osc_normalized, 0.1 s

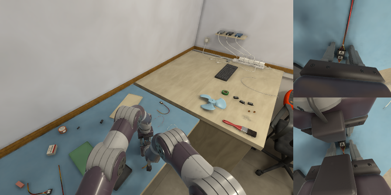R 516 106 18, 62 24 -74, 36 -93 0, 44. L 560 124 12, 1 0 -100, 37 -93 0, 44. Base. Camera 26 16 821, 77 14 -62, 18 -98 0

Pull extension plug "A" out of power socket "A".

[0.020, 0.008, 0.012, 0.000, 0.000, 0.000, 0.07, -0.005, -0.001, 0.008, 0.000, 0.000, 0.000, 0.06, 0.000, 0.000, 0.000]
